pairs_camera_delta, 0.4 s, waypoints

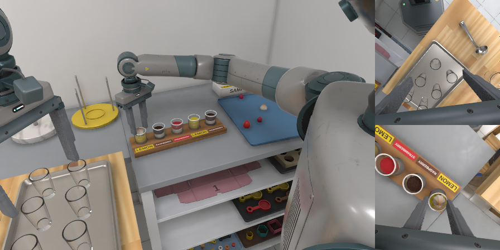R -189 11 981, 4 83 56, -64 45 -62, 46. L -258 97 450, 4 83 56, -37 53 -76, 128. Base. Camera 637, -4 -83 -56

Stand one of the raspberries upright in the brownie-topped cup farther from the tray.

R: position x=+0 y=+0 z=+0 rotation rx=-0.1 ry=+0.0 rz=-0.1 grip=-19 | L: position x=+0 y=+0 z=+0 rotation rx=+0.1 ry=+0.0 rz=+0.0 | base forward=+0 left=+0 turn_left=+0.0
